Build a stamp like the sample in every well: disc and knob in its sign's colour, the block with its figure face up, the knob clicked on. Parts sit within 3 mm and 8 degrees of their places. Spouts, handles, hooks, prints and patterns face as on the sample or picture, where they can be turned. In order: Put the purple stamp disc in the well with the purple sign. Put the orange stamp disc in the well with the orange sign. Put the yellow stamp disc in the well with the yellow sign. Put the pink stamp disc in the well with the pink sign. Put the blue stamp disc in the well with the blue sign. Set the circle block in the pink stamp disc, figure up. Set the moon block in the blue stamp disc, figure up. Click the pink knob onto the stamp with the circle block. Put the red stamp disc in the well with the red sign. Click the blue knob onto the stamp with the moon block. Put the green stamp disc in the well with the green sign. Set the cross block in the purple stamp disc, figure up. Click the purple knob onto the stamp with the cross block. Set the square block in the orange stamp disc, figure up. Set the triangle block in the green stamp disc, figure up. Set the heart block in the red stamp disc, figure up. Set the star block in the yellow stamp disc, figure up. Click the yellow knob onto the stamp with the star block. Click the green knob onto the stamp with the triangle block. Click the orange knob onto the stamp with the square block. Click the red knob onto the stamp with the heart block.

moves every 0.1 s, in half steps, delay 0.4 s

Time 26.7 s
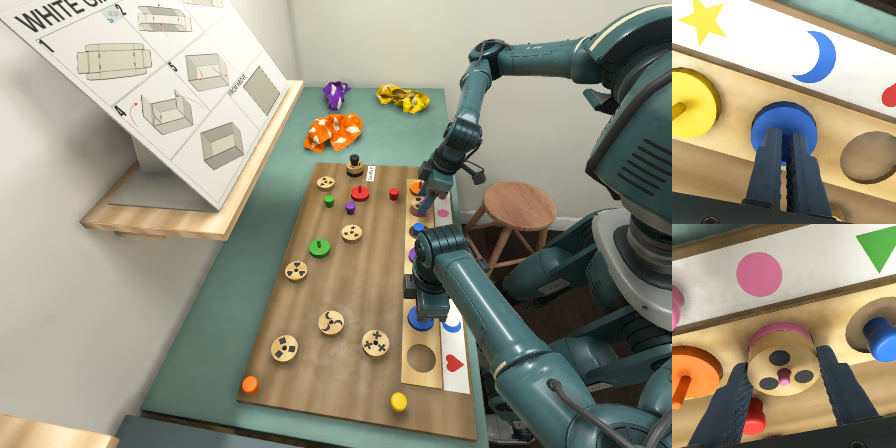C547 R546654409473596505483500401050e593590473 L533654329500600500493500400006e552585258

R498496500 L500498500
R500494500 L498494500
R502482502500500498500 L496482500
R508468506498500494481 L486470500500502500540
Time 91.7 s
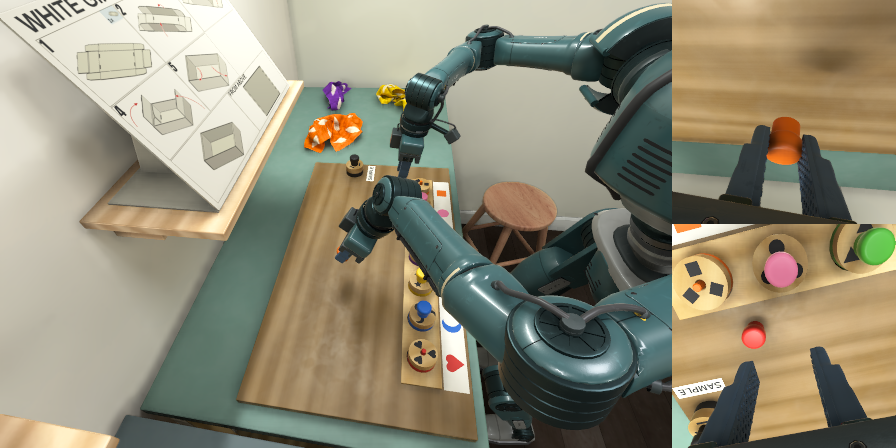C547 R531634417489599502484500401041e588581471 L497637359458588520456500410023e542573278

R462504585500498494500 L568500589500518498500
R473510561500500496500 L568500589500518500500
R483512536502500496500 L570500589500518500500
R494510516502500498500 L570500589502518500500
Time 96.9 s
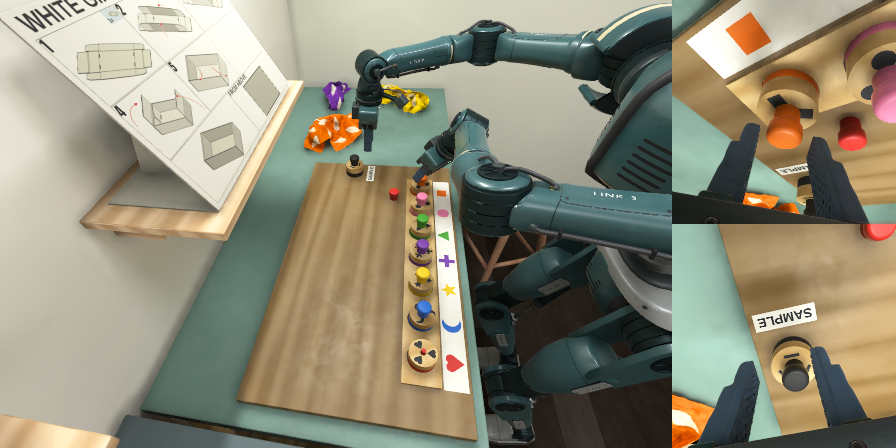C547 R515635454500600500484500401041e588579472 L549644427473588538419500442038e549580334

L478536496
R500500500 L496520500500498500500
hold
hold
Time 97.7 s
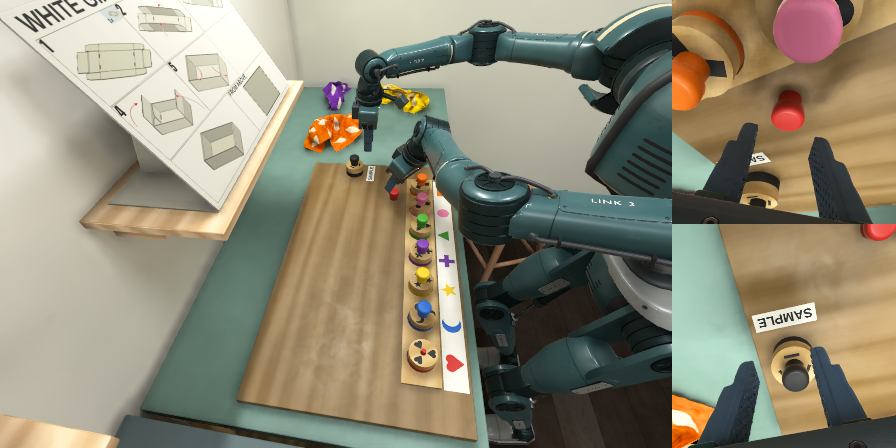C547 R515635454500600500484500401041e588579472 L530648423473591531424500435041e549583332

L500532500
L500522500
L500510500500500500460
L500506500
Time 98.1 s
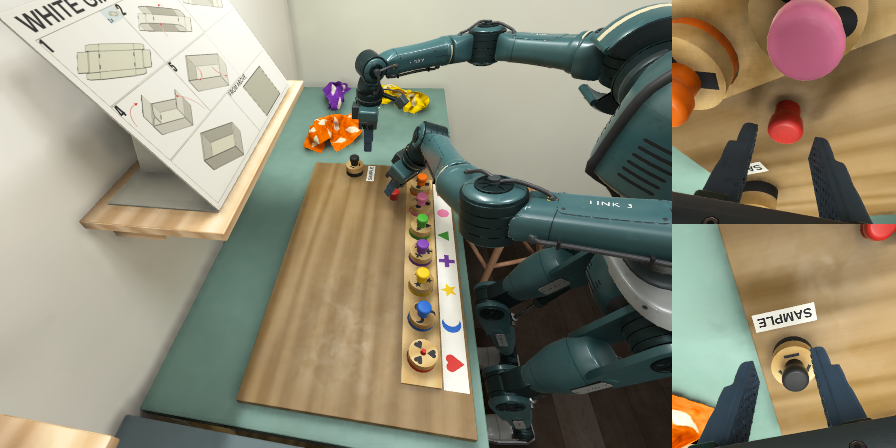C547 R515635454500600500484500401041e588579472 L530653422473591531424500435041e549584332

L500504500
hold
hold
hold
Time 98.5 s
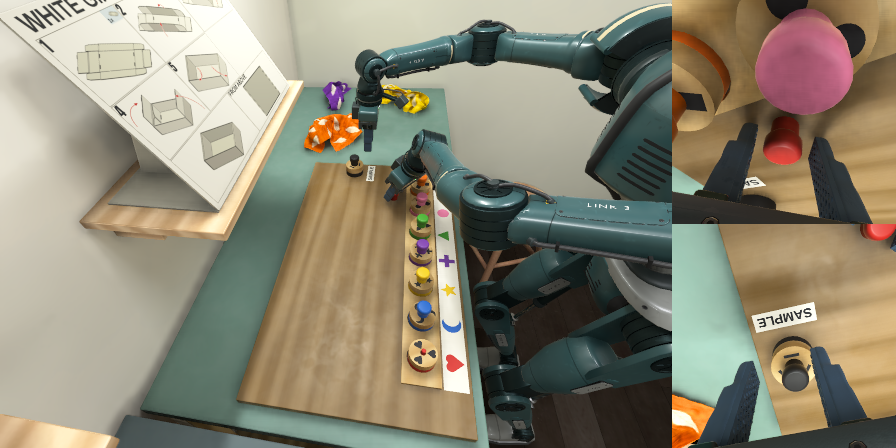C547 R515635454500600500484500401041e588579472 L530657422473591531424500435041e550587333

hold
hold
hold
L500482498
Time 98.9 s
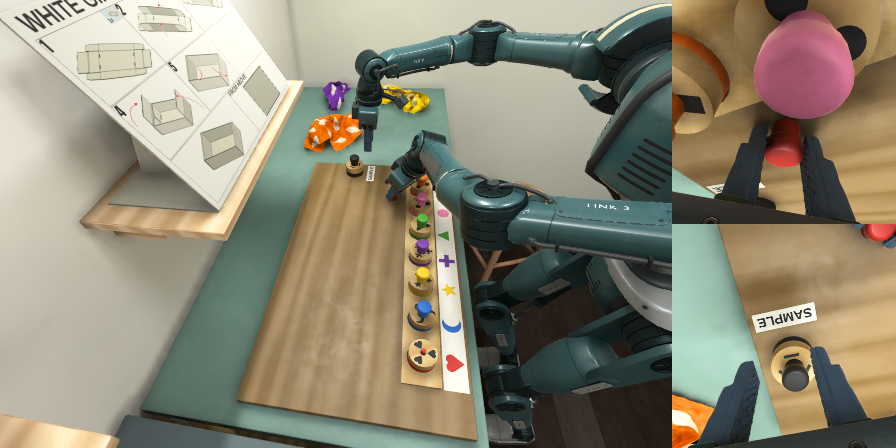C547 R515635454500600500484500401041e588579472 L530657422473591531424500435025e550587333

L500460494500498500500
L501438472500496500500
L499428446500494500500
L498434420500494500500
L498452402498494500500
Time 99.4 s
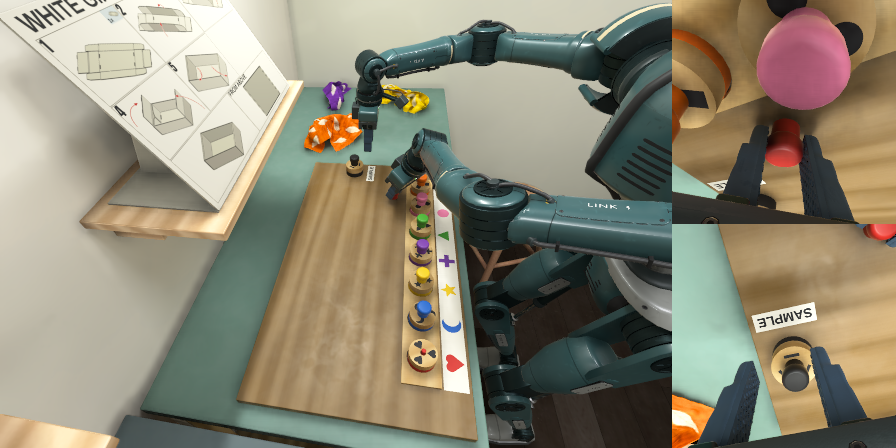C547 R515635454500600500484500401041e588579472 L530654422473591531424500435025e550586333

L498470394498494498500
L498482388500492498500
L498490388500492500500
L498496386498492500500
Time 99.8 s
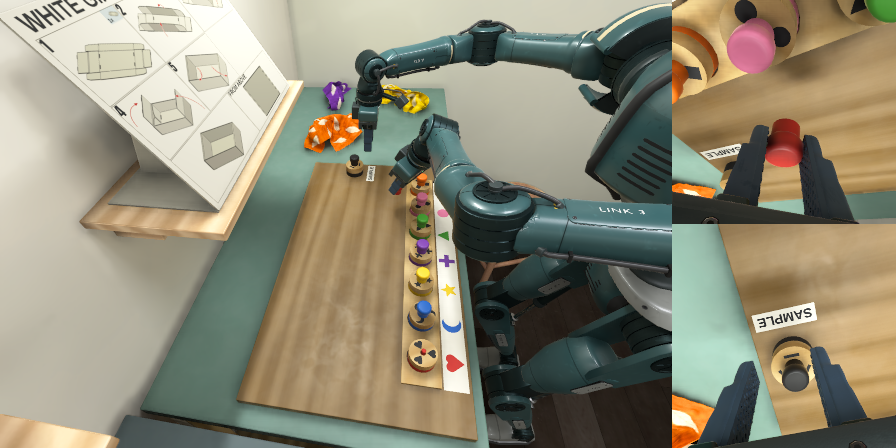C547 R515635454500600500484500401041e588579472 L530641409472591530427500432025e543578322

L498500386498494500500
L498502384500494500500
L498500386500492500500
L498500388498492500500
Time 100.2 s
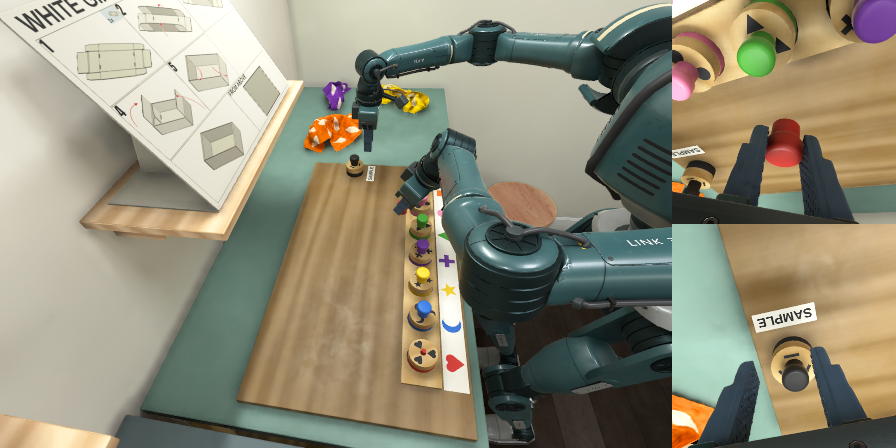C547 R515635454500600500484500401041e588579472 L530637386470591529431500428025e539573300

L498502386498492500500
L498502386500494498500
L498500386500494498500
L498502388498492500500
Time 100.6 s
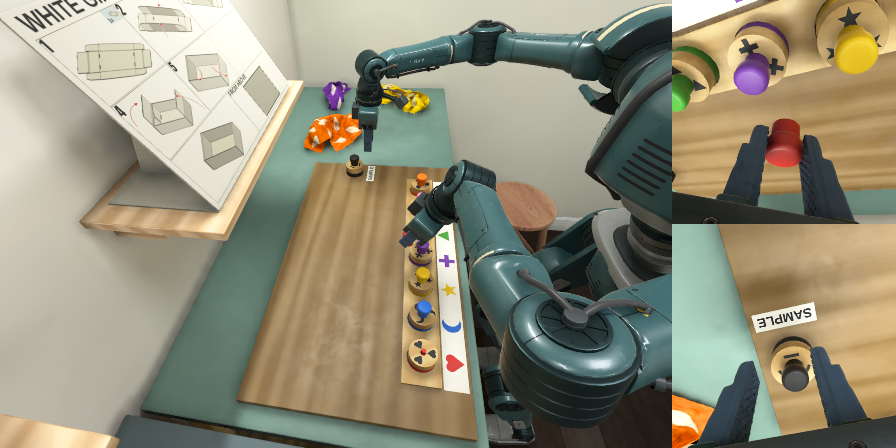C547 R515635454500600500484500401041e588579472 L530637362469591527435500424025e542571277

L498504388498492500500
L498504390500494500500
L498510400500494500500
L500520416498494500500
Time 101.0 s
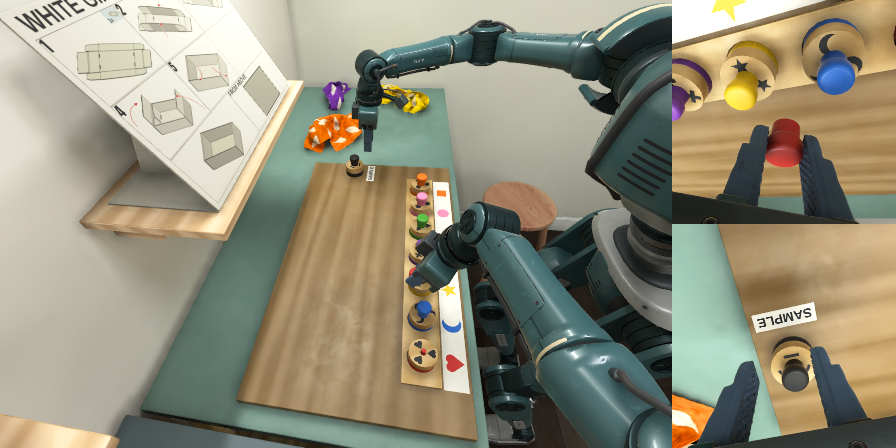C547 R515635454500600500484500401041e588579472 L530637335468591525439500421025e557570248

L499526444498496500500
L499524472
L498514490500498500500
hold
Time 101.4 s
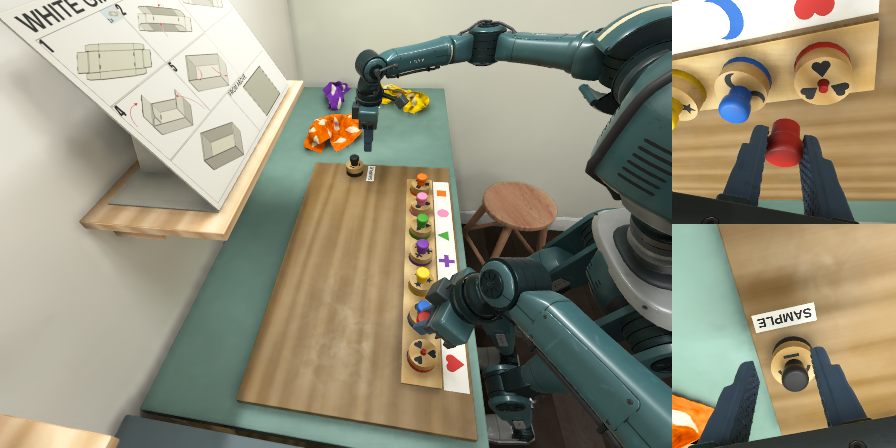C547 R515635454500600500484500401041e588579472 L530639315467591524442500418025e571570235

hold
L500500500
L500502500
L502508500
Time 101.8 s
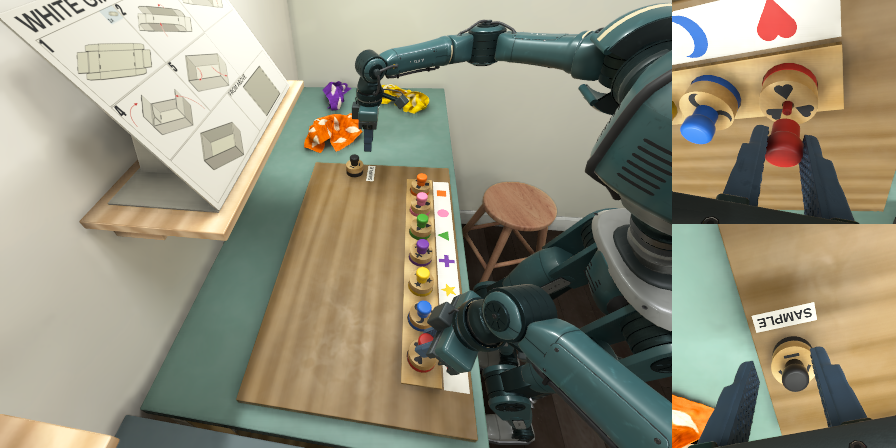C547 R515635454500600500484500401041e588579472 L530643310466591523444500417025e577571231

L504516500
L502518500
L500518500
L500516500
L500518500
L500526498
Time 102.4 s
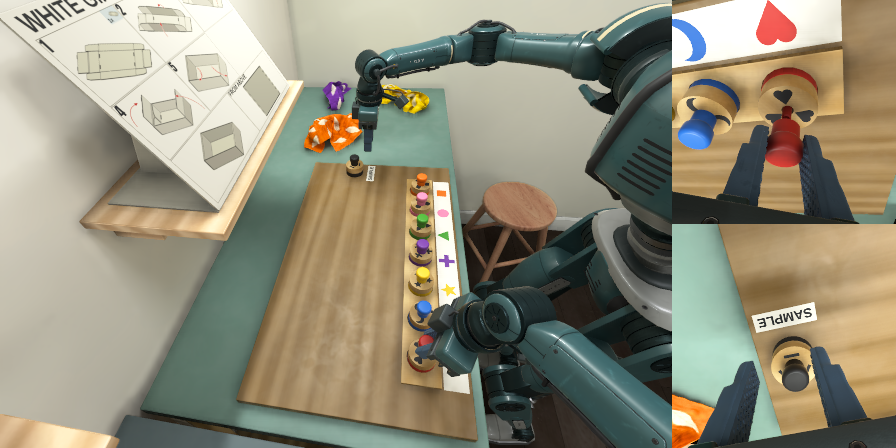C547 R515635454500600500484500401041e588579472 L530644310466591523444500417025e577572231

L498532500
L500536498
L502544498
L502544498
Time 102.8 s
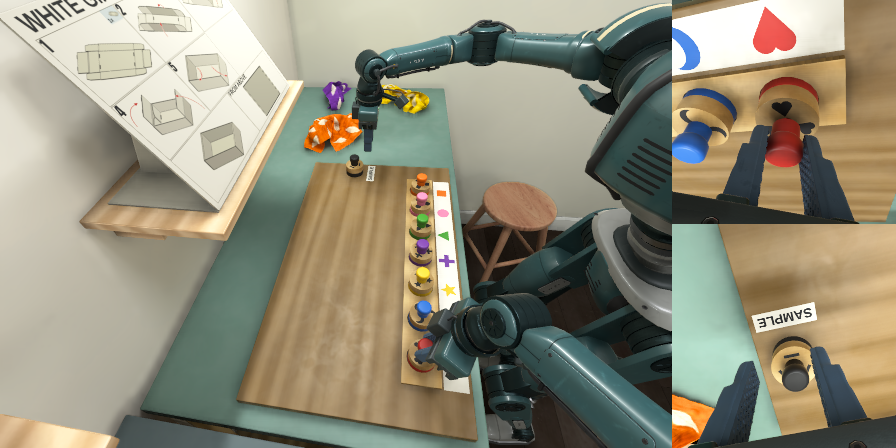C547 R515635454500600500484500401041e588579472 L530648310466591523444500417025e576573232

L500544498
hold
hold
L500526498
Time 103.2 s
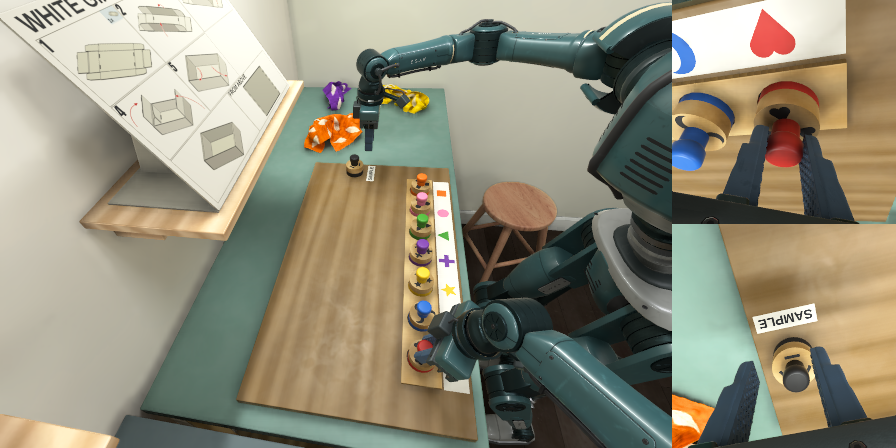C547 R516635454499600500485500401041e588579472 L530649310464590524444499417025e576574232

L502510498
L500504498
L500502498498500498513
L500500498
L500496500
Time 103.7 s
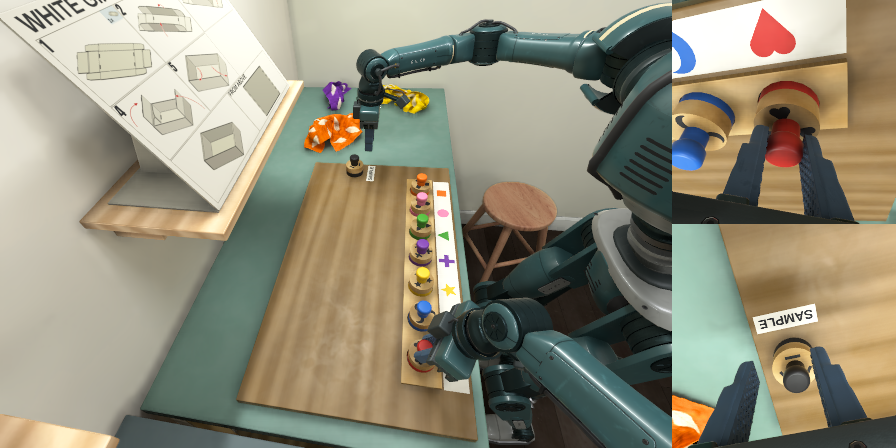C547 R516635454499600500484500401041e588579472 L530649310464590524444499417025e576574232

hold
L500494500
L500480500500498498500
L494462498498494496500e496482502
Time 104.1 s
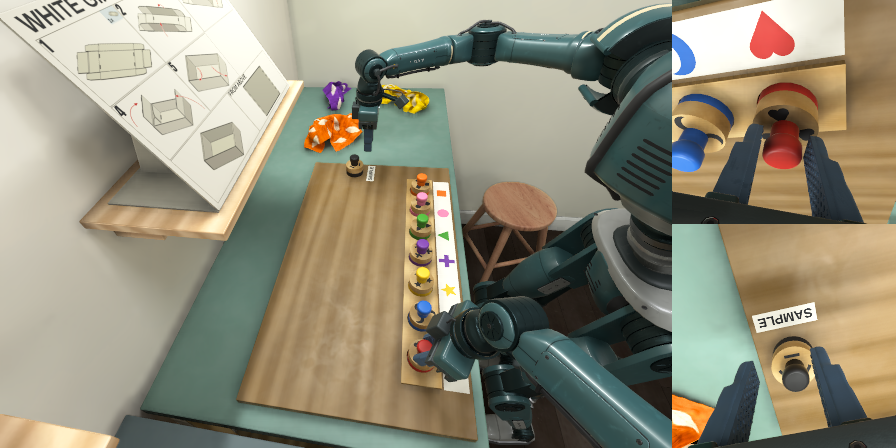C547 R515635454500600500484500401041e588579472 L530649310466591523444500417037e576574232

L470446489492486488500e478472514
L442440481488478482503
L418452474488474478500
L407468470488472476500
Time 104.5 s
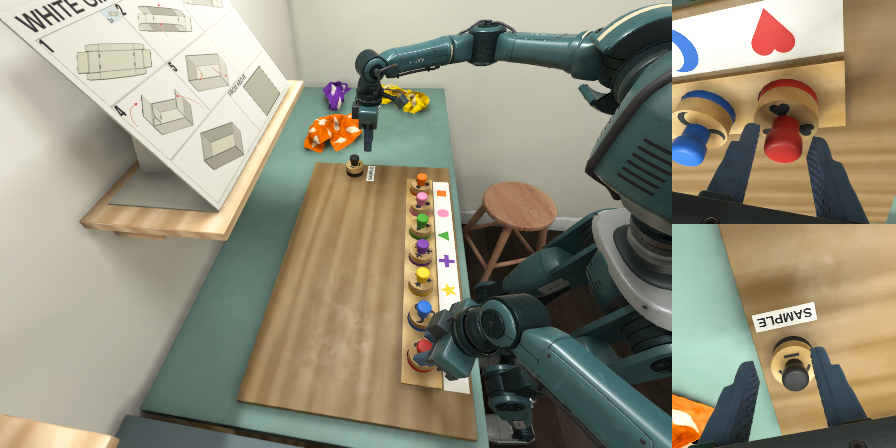C547 R515635454500600500484500401041e588579472 L530647310467592523444500417038e576573232

L401482468490472474500
L403492466492472476500
L409500468492474478500
L419504470494478480500
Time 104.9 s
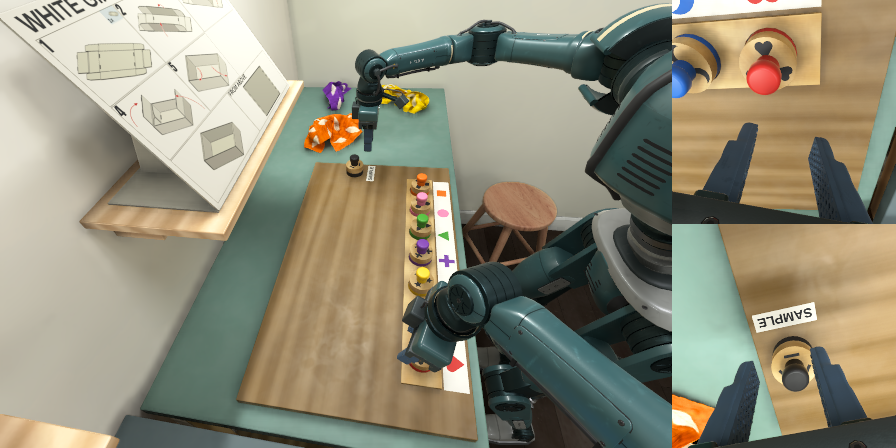C547 R515635454500600500484500401041e588579472 L519636306475596512456500410041e570567236

L440508479496484486500
L464512485496488492500
L484510492498494496500
hold
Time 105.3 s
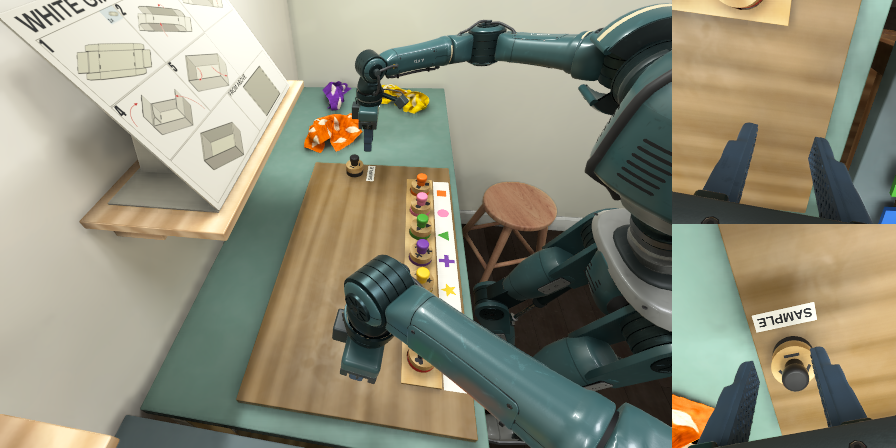C547 R515635454500600500484500401041e588579472 L499633299492600502475500403041e558566248

hold
hold
hold
hold
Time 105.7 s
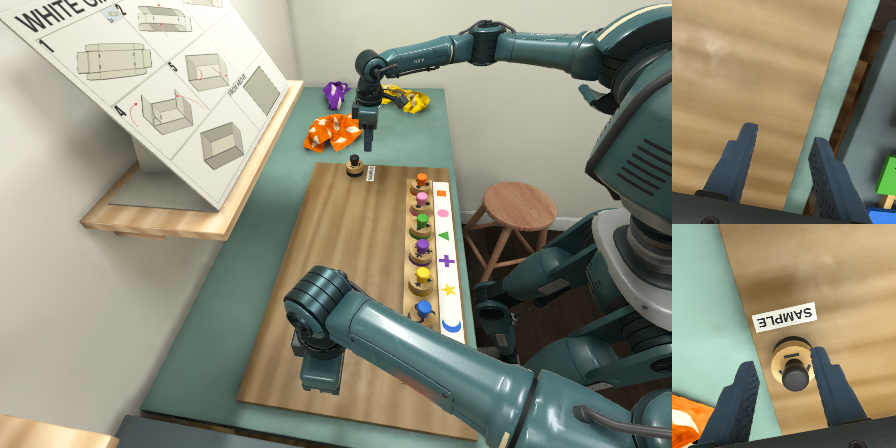C547 R515635454500600500484500401041e588579472 L490635296501600500484500401041e552567255

hold
hold
hold
hold
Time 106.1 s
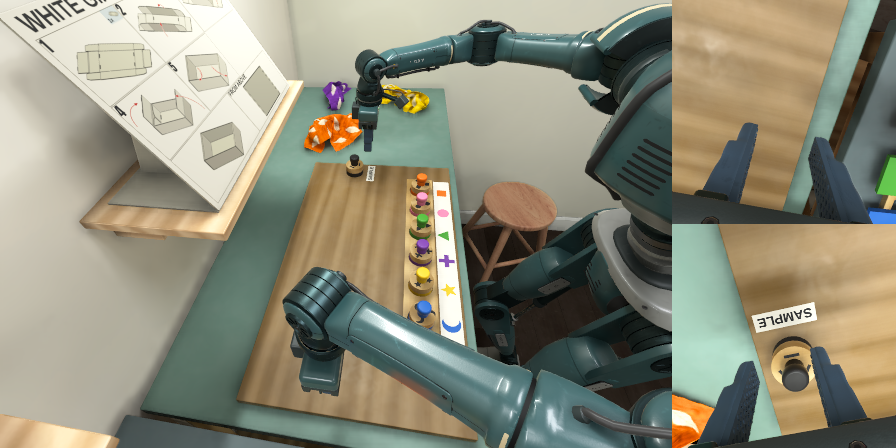C547 R515635454500600500484500401041e588579472 L490635296500600500484500401041e552567255

hold
hold
hold
hold
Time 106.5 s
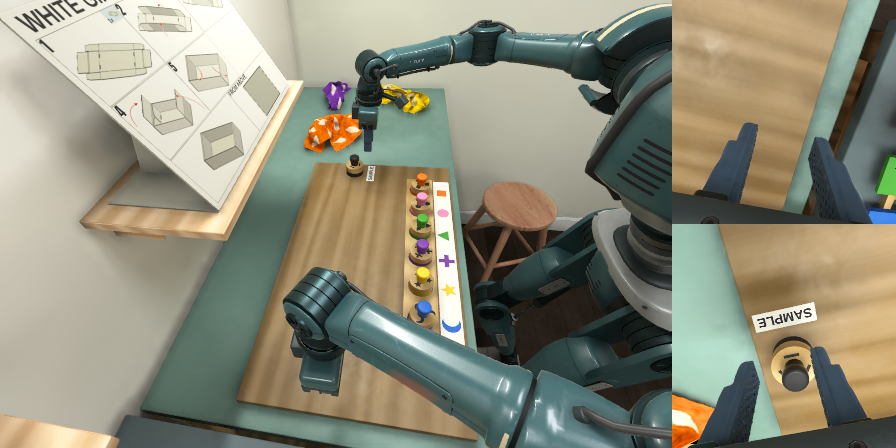C547 R515635454500600500484500401041e588579472 L490635296500600500484500401041e552567255

done
